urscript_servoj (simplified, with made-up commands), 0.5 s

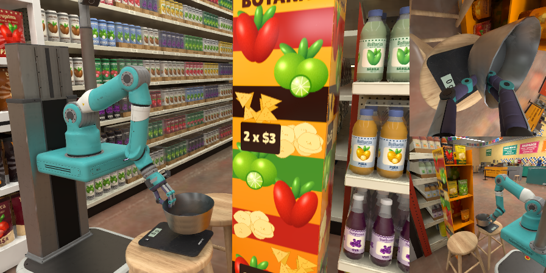R joints -5 56 133 18 -53 15, 450 25 559, 59 1 -80, 80 0 59, 0, tips 0 -6 121, 10 5 122, -10 7 123. Torso joints 357. Camera 1068 -825 1020, -47 86 -20, 88 48 -1
servoj([-0.0912, 0.9825, 2.3204, 0.3121, -0.9286, 0.2686])
rq_move(255)
set_thumb([0.000, -0.006, 0.121])
set_index([0.010, 0.005, 0.122])
set_middle([-0.010, 0.007, 0.123])
set_torso([0.357])

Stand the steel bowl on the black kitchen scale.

servoj([0.0248, 1.1119, 2.2580, 0.2831, -1.0088, 0.2785])
set_thumb([0.000, 0.017, 0.106])
set_index([0.010, -0.015, 0.111])
set_middle([-0.010, -0.015, 0.110])
